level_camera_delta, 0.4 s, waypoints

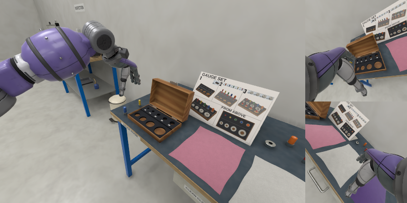R 436 390 78, 0 100 0, 43 0 90, 96, tips 15 -12 123, 21 106 124, 4 106 125, -13 107 122. L -90 241 508, 0 100 0, -43 0 -90, 96, tips 15 12 123, 21 -106 124, 4 -106 125, -13 -107 122. Base. Head 26 31. Camera 1394, 0 52 86, 100 0 0

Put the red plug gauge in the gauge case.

R502502503500500500500 L503502503500500500500 B574490441
